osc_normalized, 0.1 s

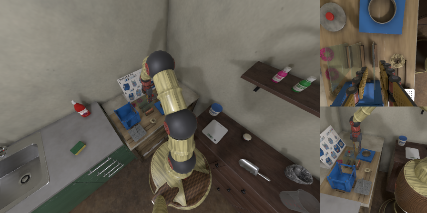R 591 -211 231, 0 0 -100, -100 3 0, 26. Base. Camera 33 139 1030, 43 -39 -81, -67 -75 0

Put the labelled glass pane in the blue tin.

[-0.006, 0.023, -0.070, 0.005, -0.013, -0.013, 0.69, 0.000, 0.000, 0.000]
